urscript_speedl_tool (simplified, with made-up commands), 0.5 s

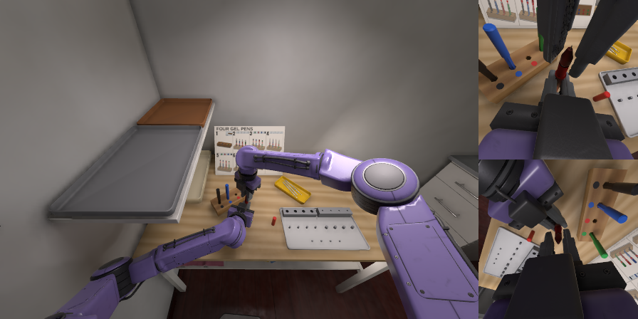R 31 551 408, 0 100 0, -72 0 70, 20. L 32 620 409, 28 50 82, 95 0 -32, 11. Base. Camera 1492, 0 65 76, 100 0 0

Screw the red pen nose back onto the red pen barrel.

right: speedl(in_tool([0.000, 0.000, 0.000, 0.00, -0.01, -2.08]), a=5)
right: rq_move(201)
left: speedl(in_tool([0.000, 0.000, 0.000, 0.00, 0.00, 0.00]), a=5)
left: rq_move(255)
set_base([0.000, 0.000, 0.000])
